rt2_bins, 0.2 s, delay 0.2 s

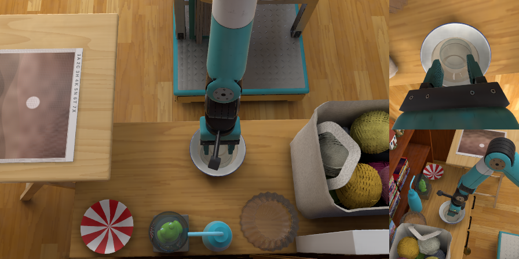R 671 -140 579, 26 1 -97, 0 -100 -1, 51. Camera 922 -211 1483, -31 1 -95, 2 100 0

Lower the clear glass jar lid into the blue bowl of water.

0 128 128 123 128 128 128 142
